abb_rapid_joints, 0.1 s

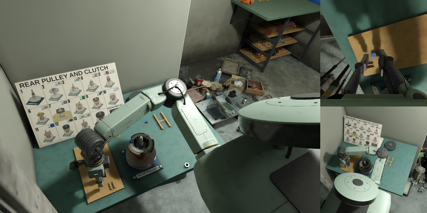R joints 5 108 -85 114 -71 87 36, 474 357 894, 0 0 -100, 96 -28 0, 26. Torso joints 611. Base. Camera 51 379 1699, 60 -37 -71, -46 -88 7
MoveAbsJ [4.5,108.4,-84.6,114.4,-70.9,87.3,36.4], vmax, fine, tool0;
g_MoveTo 26.0;
Set_torso [610.9];
Set_base [0.0,0.0,0.0];

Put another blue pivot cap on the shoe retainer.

MoveAbsJ [4.3,107.7,-85.9,114.9,-72.2,86.3,36.7], vmax, fine, tool0;
